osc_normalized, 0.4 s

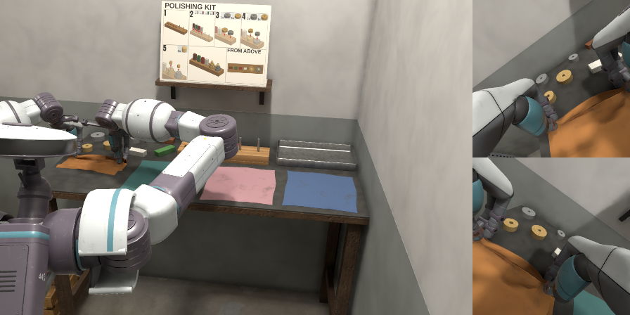R 894 -76 822, 0 0 -100, 98 -20 0, 0, tips 22 38 153, 29 56 153, 7 57 153. L 932 109 833, 0 1 -100, -98 19 0, 0, tips 21 -49 153, 30 -65 155, 5 -65 153. Base. Camera -730 -387 1582, 90 -8 -43, -8 -100 3

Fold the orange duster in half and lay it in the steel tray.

[-0.010, 0.005, 0.137, 0.000, 0.000, 0.000, 1.00, 0.004, 0.006, -0.003, 0.000, 0.000, 0.000, 0.000, 0.000, 0.000, -0.015, 0.001, 0.108, 0.000, 0.000, 0.000, 1.00, 0.000, 0.000, 0.000, 0.000, 0.000, 0.000, 0.000, 0.000, 0.000, 0.000, 0.000, 0.000]
